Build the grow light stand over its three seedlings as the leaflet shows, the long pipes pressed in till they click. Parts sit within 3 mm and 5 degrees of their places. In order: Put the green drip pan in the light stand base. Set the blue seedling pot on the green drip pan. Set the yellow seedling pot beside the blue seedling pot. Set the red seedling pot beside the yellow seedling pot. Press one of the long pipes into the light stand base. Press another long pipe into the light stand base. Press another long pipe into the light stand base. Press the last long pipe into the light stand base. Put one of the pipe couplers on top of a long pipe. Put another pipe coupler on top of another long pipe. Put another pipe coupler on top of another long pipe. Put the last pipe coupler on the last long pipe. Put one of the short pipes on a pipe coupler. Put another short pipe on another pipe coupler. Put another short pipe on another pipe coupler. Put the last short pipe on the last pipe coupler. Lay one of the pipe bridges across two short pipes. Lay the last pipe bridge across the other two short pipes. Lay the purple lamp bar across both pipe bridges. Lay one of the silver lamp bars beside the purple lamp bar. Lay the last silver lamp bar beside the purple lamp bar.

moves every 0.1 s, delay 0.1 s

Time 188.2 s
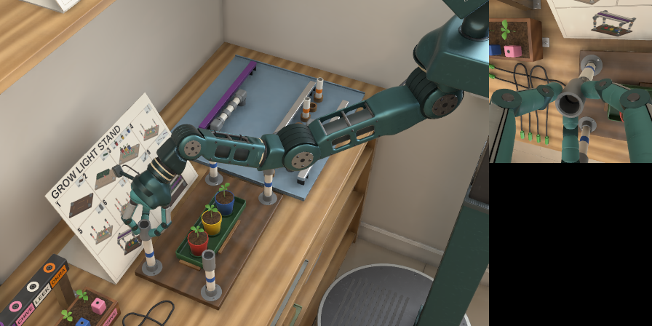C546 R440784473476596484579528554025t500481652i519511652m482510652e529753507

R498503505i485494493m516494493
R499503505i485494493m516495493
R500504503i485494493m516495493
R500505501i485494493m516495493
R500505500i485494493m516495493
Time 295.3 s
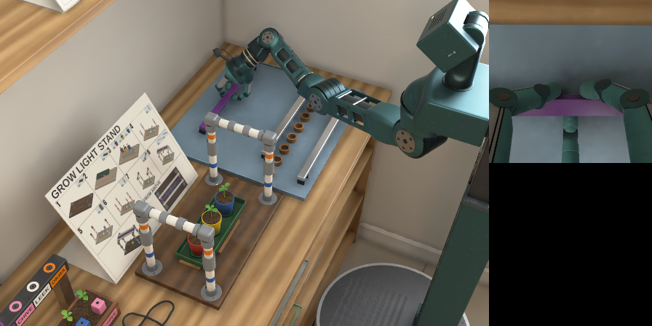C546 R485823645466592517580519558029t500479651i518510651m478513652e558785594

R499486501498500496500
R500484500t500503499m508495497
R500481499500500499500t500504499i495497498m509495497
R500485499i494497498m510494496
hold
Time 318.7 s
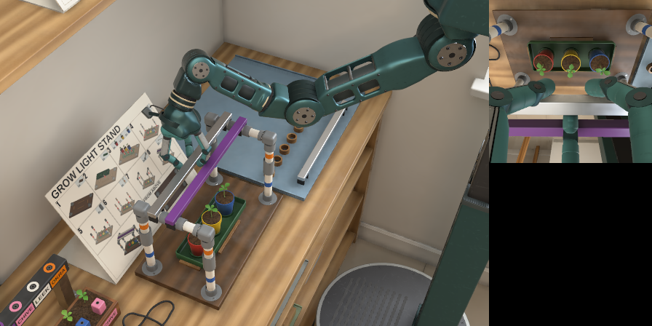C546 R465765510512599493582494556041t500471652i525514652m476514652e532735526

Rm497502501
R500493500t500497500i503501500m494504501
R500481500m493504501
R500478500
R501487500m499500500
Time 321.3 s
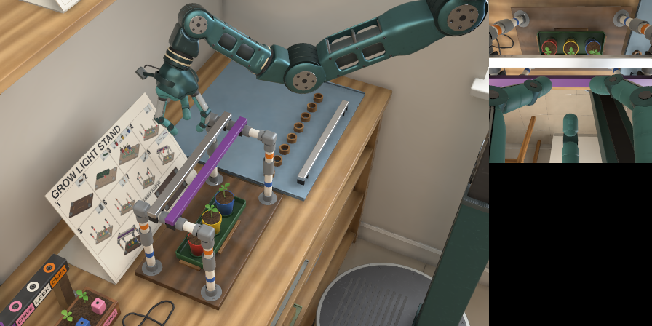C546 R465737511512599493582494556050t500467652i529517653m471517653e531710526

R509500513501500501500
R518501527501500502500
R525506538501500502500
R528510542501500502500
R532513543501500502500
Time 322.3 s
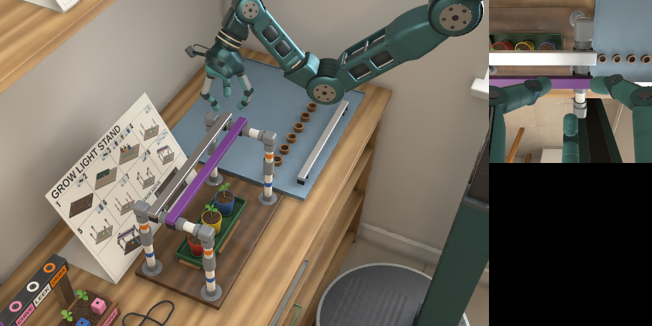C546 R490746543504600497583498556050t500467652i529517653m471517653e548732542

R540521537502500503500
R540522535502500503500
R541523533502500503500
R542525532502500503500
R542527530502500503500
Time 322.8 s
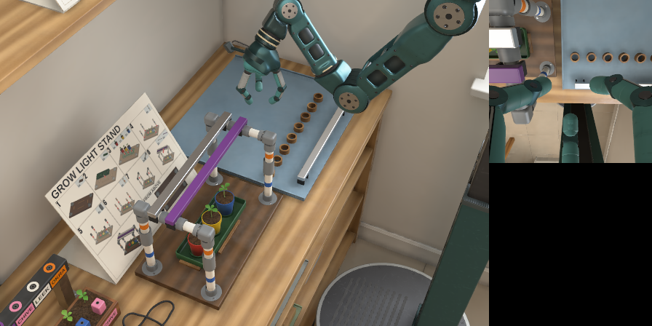C546 R511758562498600500583502556050t500467652i529517653m471517653e567744548

R542528528502500503500
R542529527502500504500
R542530526503500504500
R541532525503501504500
R540534523503501504500
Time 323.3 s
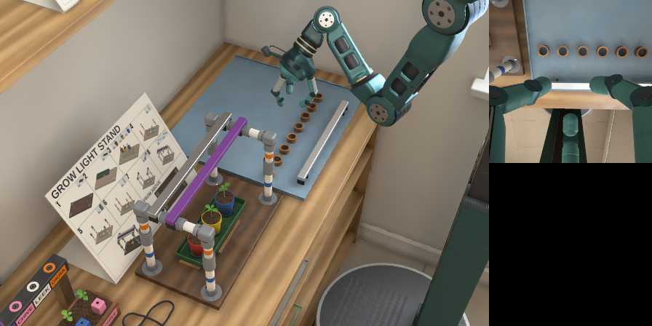C546 R532772576490599504582506556050t500467652i529517653m471517653e589753545

R539535522503500504500
R537535522503500504500
R534535522503500504500
R531534520503500504500
R526532517502500503500
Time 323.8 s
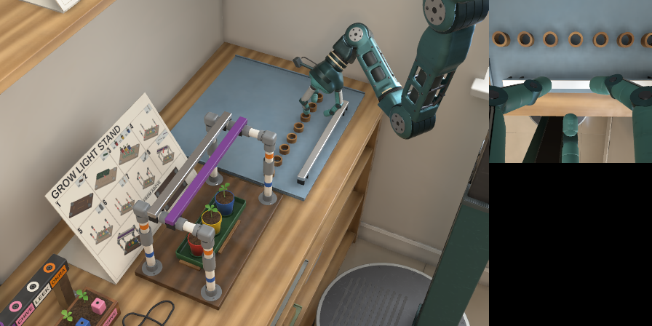C546 R551790587482598508582510556050t500467652i529517653m471517653e603756536

R521528513502500502500
R511517508
R504506503
R500501500
hold
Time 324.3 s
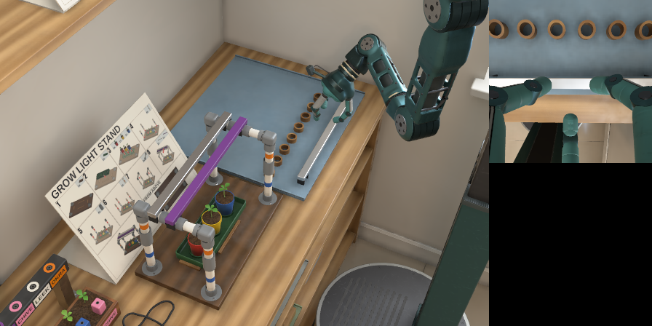C546 R558800592479597510582512556050t500467652i529517653m471517653e605756534

R500501500
R500507500
R500514500
R500519500
R499521500
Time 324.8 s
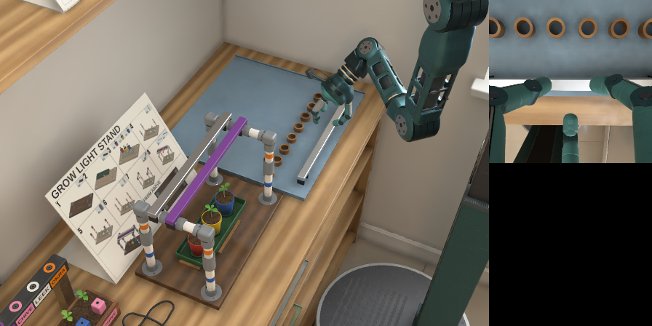C546 R558804592479597511582511556050t500467652i529517653m471517653e605756534

R499523500
R500524500500501500500
R500523500
R500522500
R500519500
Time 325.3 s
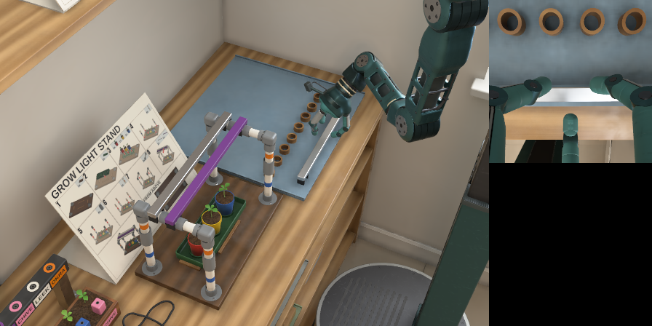C546 R558816592479597510582511555050t500467652i529517653m471517653e605756533

R501515500
R501512500
R500510500
hold
R500502500
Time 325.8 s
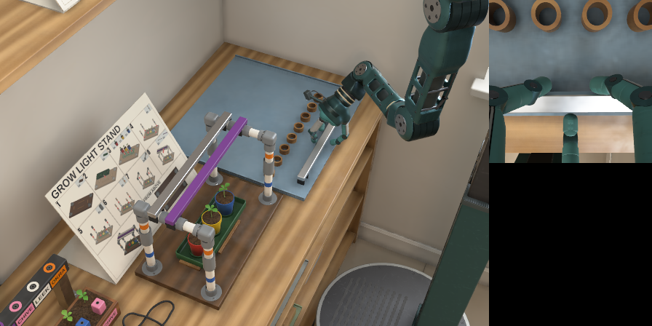C546 R558823592479597511582511556050t500467652i529517653m471517653e605756534

hold
Rt500505500i495497500m505497500
Rt500511500i490494500m510494500
Rt500511500i490494500m511494500
Rt500503499i495497498m505497498
Rt500505498i493496497m508496497
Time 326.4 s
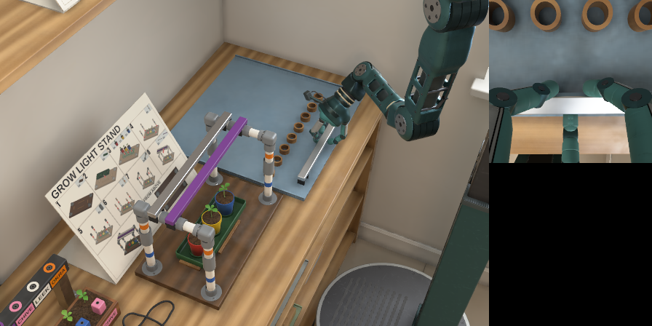C546 R558823592479597511582511556032t500477653i521512653m478513653e605756534

Rt500504498
R499498500498500497500t500505499i493496498m509495497
R497494501496500491500t500504499
R496490502494500488500i495497498
R497488502494500488500
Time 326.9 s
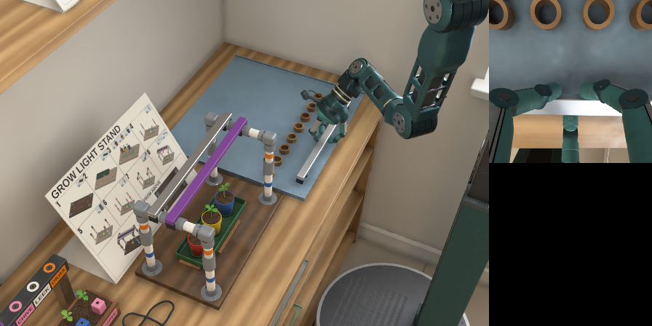C546 R558822592487599507583507555027t500479651i517510651m478513653e604756536

R498486501496500492500
R499483500t500504499i495497498m511494496
R500484500t500504498i494497497m512493495
hold
hold
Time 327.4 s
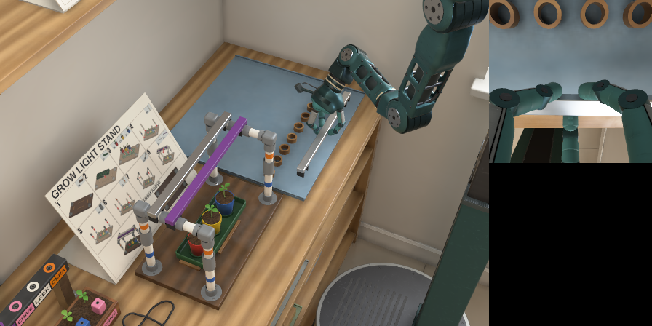C546 R557814592496600502584502555026t500481651i516509651m478512653e601756541

R500500500
hold
R494496495499497500500
R484489486500492500500
R474483477500488500500
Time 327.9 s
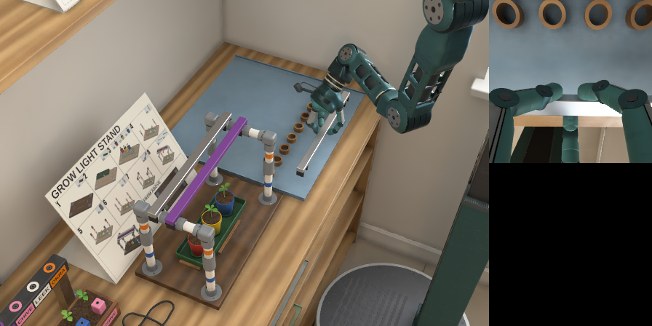C546 R556813591496600502582502557025t500481651i516509650m478512653e601756541

R470480470500485500500
R469477467500484500500
R472474465500484500500
R481471463499488500500
R495467460499495500500
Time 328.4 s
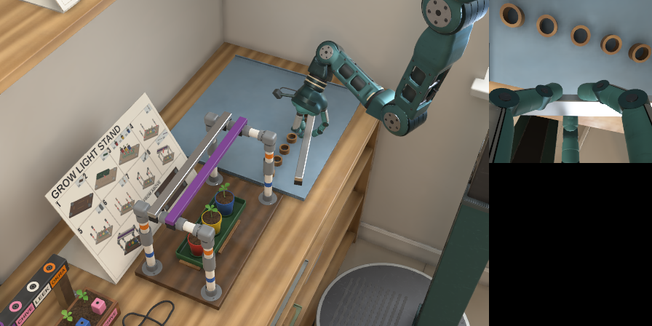C546 R541802575496600502564501577025t500481650i516509650m478512653e598755539

R506466457499501500500
R511467455499503500500
R511469454499504500500
R510469454499504500500
R505467456499505500500
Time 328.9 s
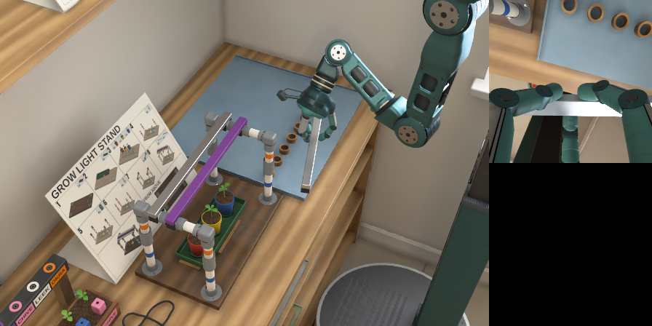C546 R544785552496600501566502575025t500481650i516509650m478513653e604757530

R499464458499506500500
R489464462499506500500
R477465466499506500500
R466468471499506500500
R458473475499506500500
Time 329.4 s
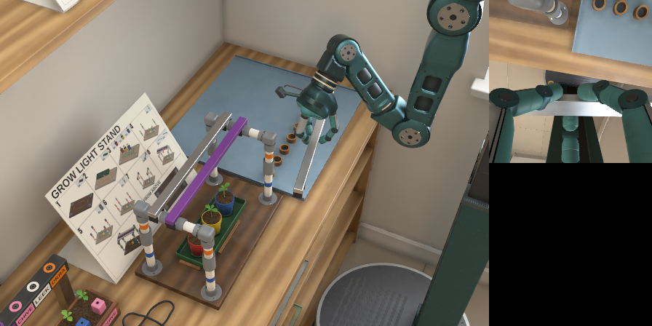C546 R539767533496600501573502568025t500481650i516509650m478513653e602756530

R453478476499505500500
R451482476499504500500
R451485476499504500500
R452488475499504501500
R453490474500503501500
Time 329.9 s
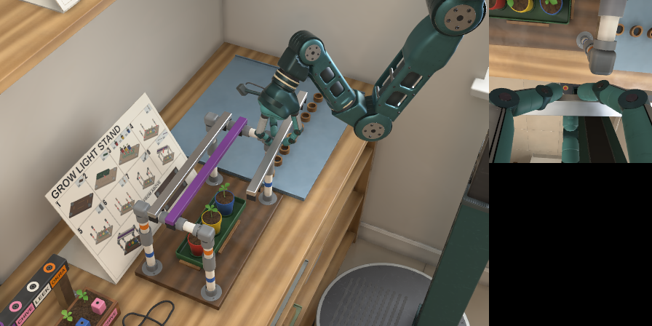C546 R515757520497600500579502562025t500481650i516509650m478512653e576751530

R453493473500502501500
R455495473500502501500
R458498473500502501500
R462502475500502501500
R469508479499502501500
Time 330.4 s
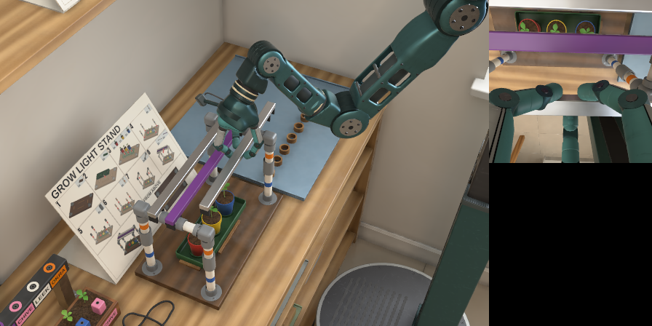C546 R492755506497600501581502559025t500481650i516509650m478512653e559742523

R479510486
R491506494
R498502500500500501500
hold
hold
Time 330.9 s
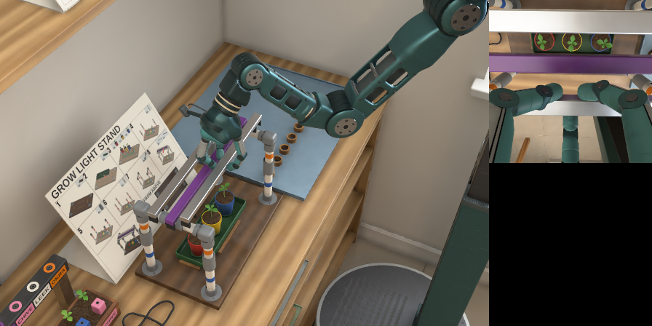C546 R485758501497600500582503557025t500481650i516509650m478512653e554738520

hold
hold
hold
hold
R501502501
R501504500
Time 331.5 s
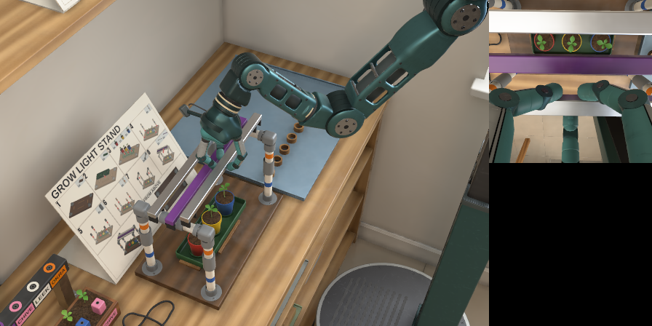C546 R485758501496600500582503557025t500481650i516509650m478513653e555738520

R500505500
R500504500501500500500
R500505500
R500505499
R500505500
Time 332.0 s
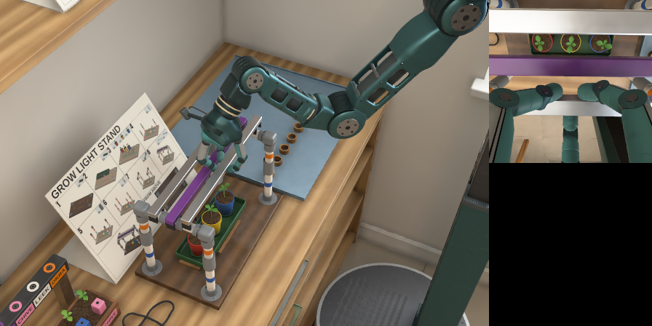C546 R485760501497600501582502557025t500481650i516509650m478512653e556739520

R501505500
R501505500
R500505500
R500505500
R500505500
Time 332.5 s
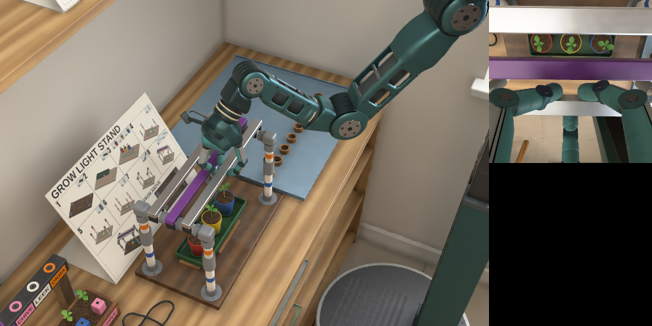C546 R485763501496600501582502557025t500481650i516509650m478513653e557740520

R501505500
R500505501
R500504501
hold
hold
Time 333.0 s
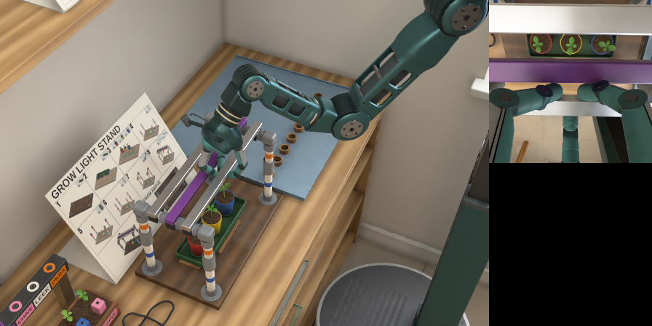C546 R485765501496600501582503557025t500481650i515509650m478513653e558741520

hold
R500502500
R501501501m511493495
Rt500499500i499499499m508495496
R500501501500500500500t500494501i505503501m501499498
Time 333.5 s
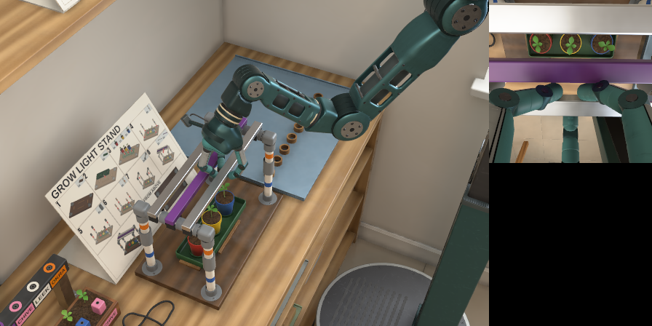C546 R485765501496600501582502557025t500481650i515509650m478513653e558741520

Rt500490502i509505502m497502499
Rt500491502i510506503m496502500
Ri509505502
R500499500i507504501
R500492500i505503501
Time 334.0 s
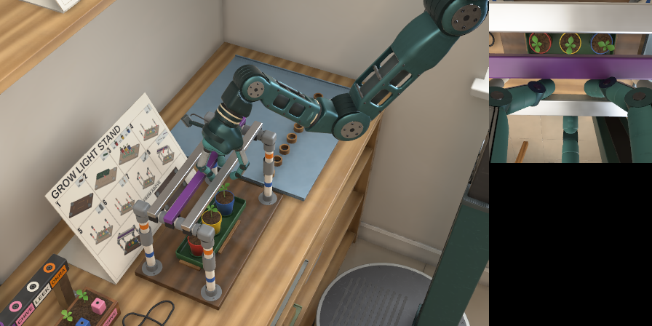C546 R485765501496600501582502557041t500471652i524514652m475514652e558741520

R500483500t500497500i506504501m498501500
R499474500t500492500i508505500m493504500
R500468500t500487500i510506500m488507500
R500463500i507504500
R500460500
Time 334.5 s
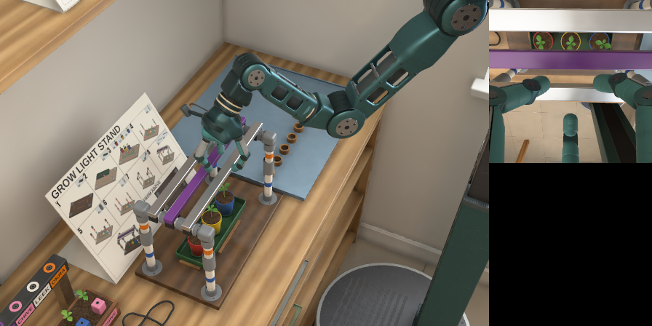C546 R485756501496600501582503557058t500463653i534520653m469518653e554738519

R500460500
R500462500
R500466500
R500471500
R500483500
